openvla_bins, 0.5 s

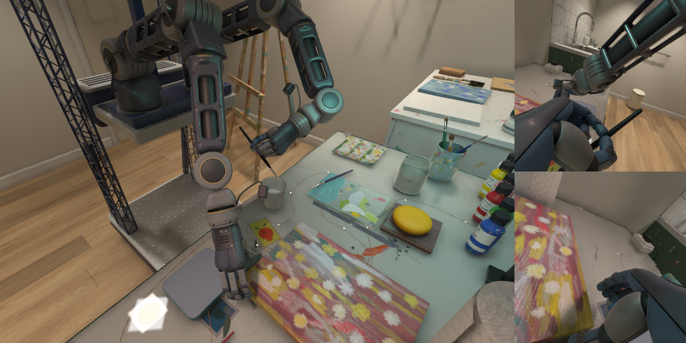R -24 206 516, 24 78 58, 2 59 -80, 66, tips 13 0 104, 18 79 105, 3 79 105, -10 79 102. L -15 -60 636, -88 26 39, 16 -62 77, 0, tips 15 -29 90, 16 -42 91, 5 -38 53, -9 -36 46. Camera 519, 0 -80 -60

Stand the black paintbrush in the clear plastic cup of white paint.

128 128 128 128 128 128 209 128 128 128 128 128 128 128 128 128 128 128 128 130 149 145 138 117 138 0 128 128 128 128 128 128 128 128 128 128 128 128
